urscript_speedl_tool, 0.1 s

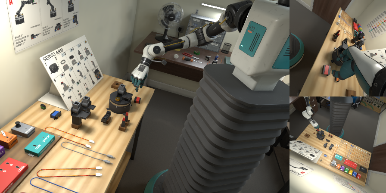R 81 656 1076, -1 100 0, -44 0 -90, 23, tips 15 20 125, 15 73 125, 7 44 74, -10 40 66, -21 39 60. Base. Camera 758, 10 55 83, 99 -17 0

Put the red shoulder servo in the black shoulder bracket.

speedl(in_tool([0.019, -0.023, 0.024, -0.01, 0.01, -0.69]), a=5)
rq_move(194)
set_thumb([0.000, 0.000, 0.000])
set_index([0.000, 0.000, 0.000])
set_middle([0.000, 0.000, 0.000])
set_ring([0.000, 0.000, 0.000])
set_little([0.000, 0.000, 0.000])
set_base([0.000, 0.000, 0.00])
